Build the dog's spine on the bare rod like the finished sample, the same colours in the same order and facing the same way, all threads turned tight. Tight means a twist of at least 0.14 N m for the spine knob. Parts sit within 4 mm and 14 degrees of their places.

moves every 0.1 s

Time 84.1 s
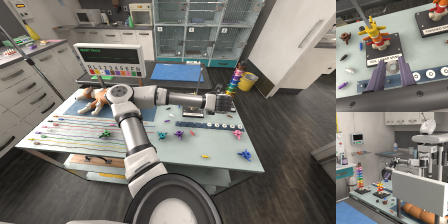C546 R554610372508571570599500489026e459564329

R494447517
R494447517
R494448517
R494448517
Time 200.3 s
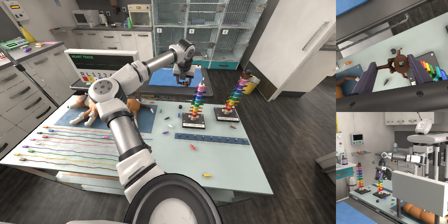C546 R526595405512593534594500466060e453557324

R516472500500530499500
R514474500501530499500
R514475499501530500500
R513476499501530500500
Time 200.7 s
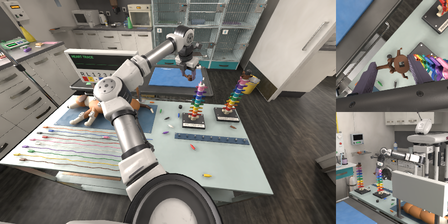C546 R532584404526593526571500429060e456556325

R513477499500531500500
R514478498500531499500
R515478496500530499500
R515478495500530500500
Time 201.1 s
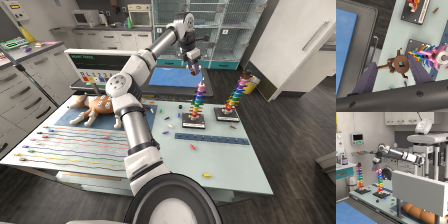C546 R538574403535593512534499406060e464555329

R516479493501530500500
R517482490501528500500
R518485487500524500500
R517490484500517500500
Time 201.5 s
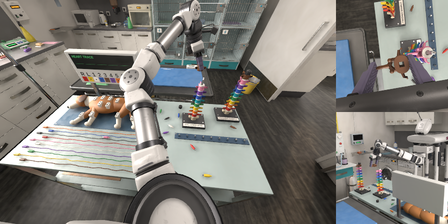C546 R545567399537593498496500400060e474552333

R515495484500510500500
R509498489500505500500
hold
hold
hold
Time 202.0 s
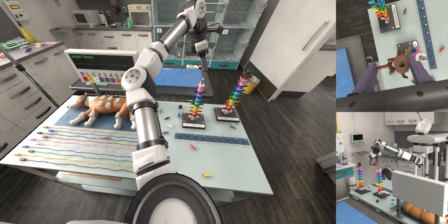C546 R548566395537593496490500401060e476552333

R497500482
R494501465500501500500e470510491
R493502465
R495503477
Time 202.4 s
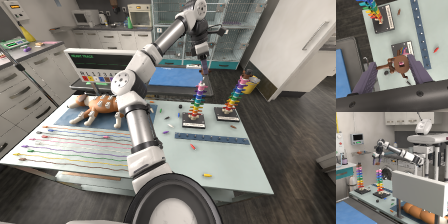C546 R546566385537593496489501401060e467554330

R498504489499501500500
R500507496
R500509499
R500510500
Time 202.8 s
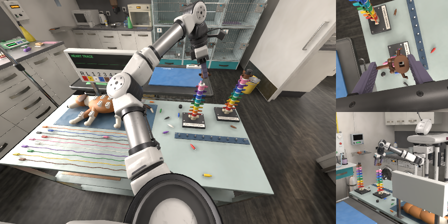C546 R546568382537593495488500401060e464556330

R499512501
R500514501
R500515500
R500514499
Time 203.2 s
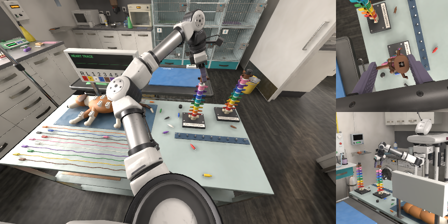C546 R546574382537593495488500401060e463559330

R500510500
R500507500
hold
hold
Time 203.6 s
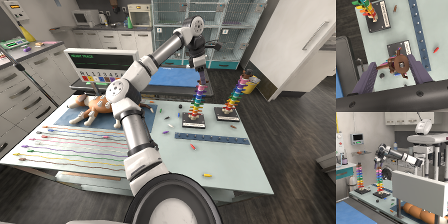C546 R546577382537593495488500401060e462561330

R500501500500500500518
hold
hold
hold
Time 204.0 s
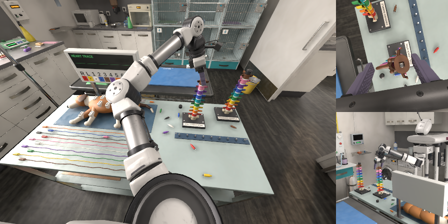C546 R546577382537593495488500401078e462561330

hold
hold
R496490501
R492480502500499500500
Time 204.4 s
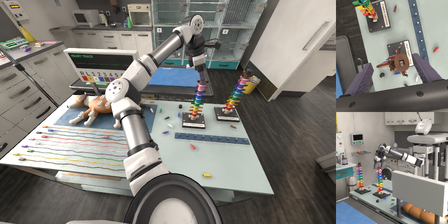C546 R544575382537593496488500401078e462560329

R487474504500495501500
R484476507500490502500
R483484513500484502500
R483494517500478503467
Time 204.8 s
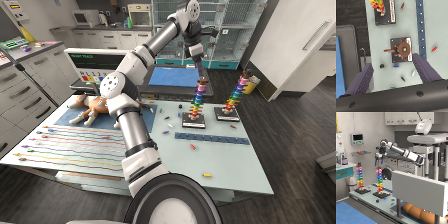C546 R538567386535594502506500400078e461554328

R484504520499473504500
R485512522499471505500
R486519523499470505500
R487524524498470504500
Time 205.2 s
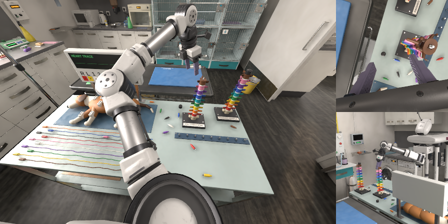C546 R532572395526596513546500411059e460551326

R487532526498470504500
R488540528497471504500
R491547526497474503500
R495550523497476503500
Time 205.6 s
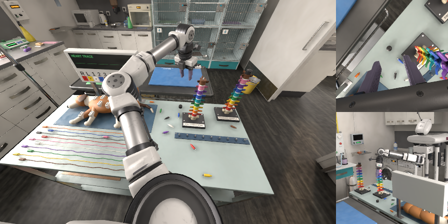C546 R527590406515597517578499437045e462554328

R498551517497475503500
R500549512497473502500
R501543507497472502500
R502536503496471502500
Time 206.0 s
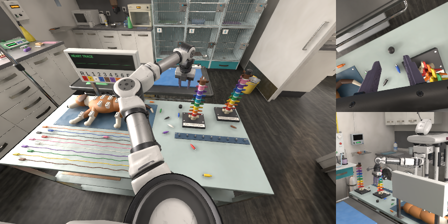C546 R527609411505599516596500472045e466560332

R503529500496470501500
R503526498496469501500
R503524498496470500500
R502523497496470500500
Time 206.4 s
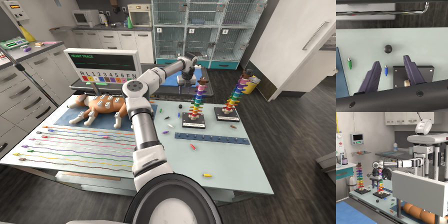C546 R529620410499599510599500515045e471564334

R501523497496470499500
R501523497496470499500e506514504
R501524497497470498500e504515504
R501525497497470498500e502514502
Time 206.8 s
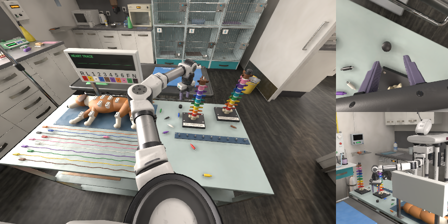C546 R529630409498600504583500556045e473569336

R499527498497472498500e501516502
R498528499497475498500e500517501
R497528500498481498500e499514500
R496525502499489499500e499511499
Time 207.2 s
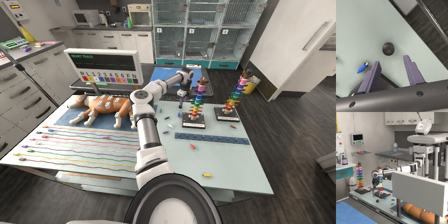C546 R528642409500600500561500580045e473575336

R496514502500495500500e499509500
Re499502499
hold
hold
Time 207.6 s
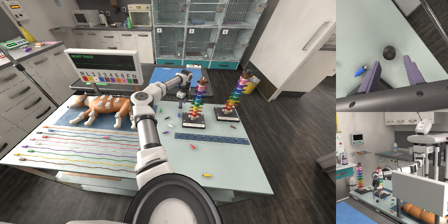C546 R527645409500600500558500581045e473578336

R498501500
R496502500
R495508502
R495514503
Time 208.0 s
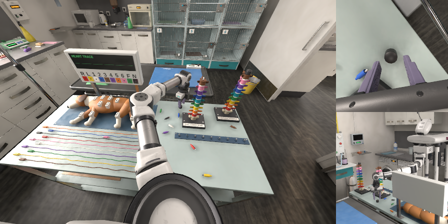C546 R526647410500600500558500581045e473579336

R495515503
R496512503500500500460
R497507502500500500460
R499503501500500500460
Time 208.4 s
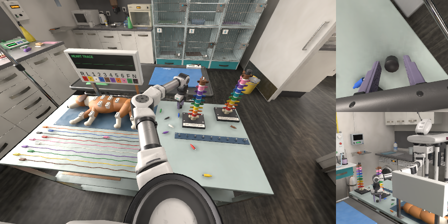C546 R524651410500600500559500581044e473581336

R500501500
R500500500500500500464
hold
R500500500
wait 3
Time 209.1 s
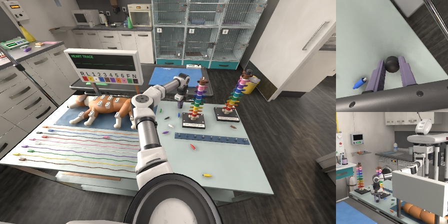C546 R524651411500600500559500581027e473581336

R500490500
R500479500
R502465500500501500500
R505456501500503499500
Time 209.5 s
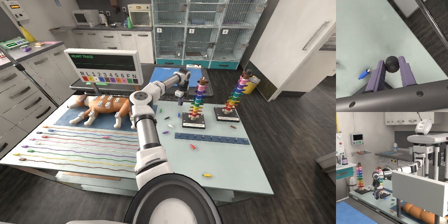C546 R525641411500600500559500580027e473577336

R510449502499506499500
R514448503498507498500
R520449504498507497500
R525451504497505497500
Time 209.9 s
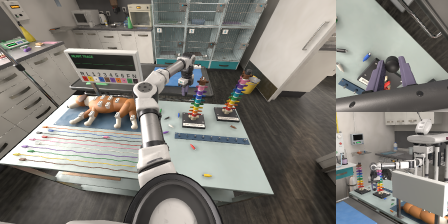C546 R531619412503600498567500575027e478567337

R530453503496501496500
R533454502496497495500
R533456498497494496500
R532456492498492497500
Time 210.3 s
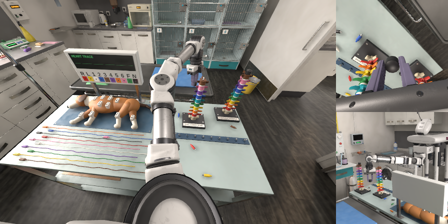C546 R545600412509599493563500578027e494560338

R529456485499492499500
R525457478500494500500
R520458471501496502500
R514460467502498504500
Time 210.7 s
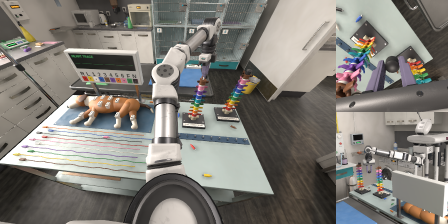C546 R555582401509599495556500583027e497550336

R508462463503500505500
R502465460503502505500
R492471460502502505500
R484479462502502504500
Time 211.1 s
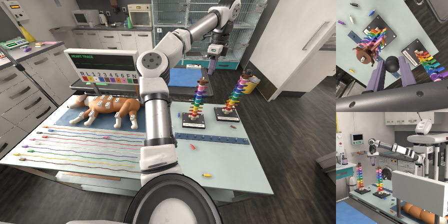C546 R554568385502600499558500582027e489540331

R481489471
R482496481500501501500
R488500491
hold
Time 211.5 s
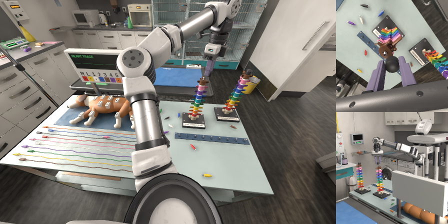C546 R548566378500600500559500581027e479537327

hold
hold
R494501500e495504500
R488501499
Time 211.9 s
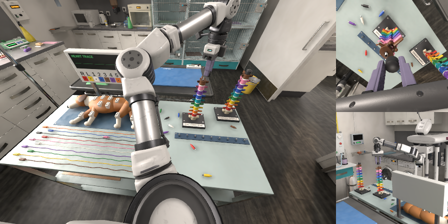C546 R547567378500600500559500581027e478537327

R487502499
R492502499
R496503500
R499504500
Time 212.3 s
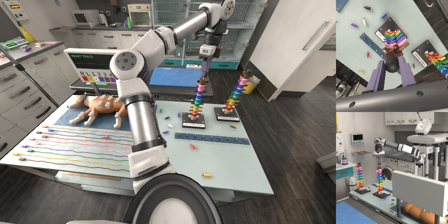C546 R543568378500600500559500581027e474538326

R500506500
R500507500
R500507500
R500506500
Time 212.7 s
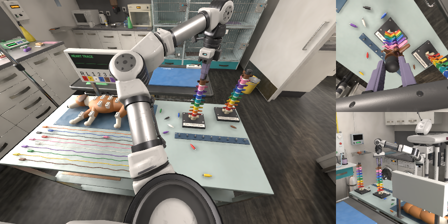C546 R543570378500600500559500581027e473539327

hold
hold
R500502500500514500500
R500502500500530500500
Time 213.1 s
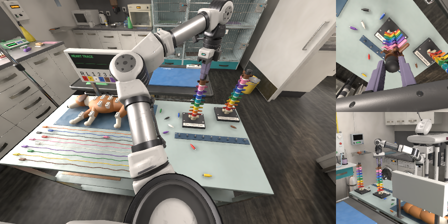C546 R543570378500600500569500573027e473539327

R500502500500542500500
R500502500500549500500
R500502500500553500500
R500502499500554499500
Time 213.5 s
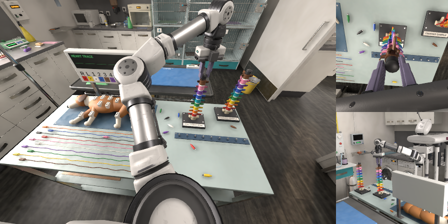C546 R544570378500600500599500511027e474543329

R499502499500554499500
R499502499500554500500e499503501
R499502499500554500500
R498502499499554500500
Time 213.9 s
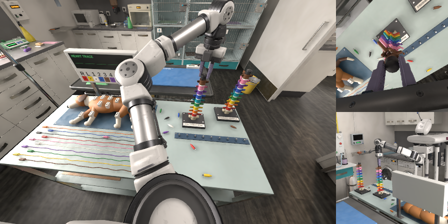C546 R544570378500600501579500439027e474545330

R498502499499554500500e498500499
R497502500499554500500e498495497
R497502500499554500500
R497502500499554500500e500504502
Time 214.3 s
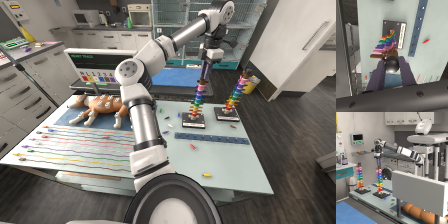C546 R544570378500600501513500401027e474545330

R497502501499554500500e499498499
R497502501499551500500
R497502501500539500500
R497502502500526500500
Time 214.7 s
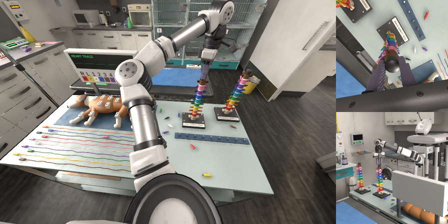C546 R544570377501600500452501413027e474545330

R497502502500520501500
R497502502500518501500
R497502502500518500500e499496498
R497502503500520500500e498491496
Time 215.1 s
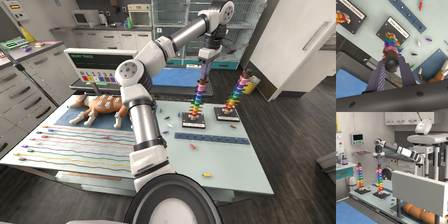C546 R544570377501600500430500429027e474546330

R497502503500532501500
R497502503500545500500
R497501503500552500500e500501500
R498501503501553500500e499496498
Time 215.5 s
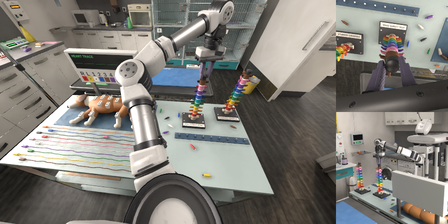C546 R544570377500600499401500485027e474545330

R498501503501553500500
R498501504501552500500
R499501504501544499500
R499501503501533499510
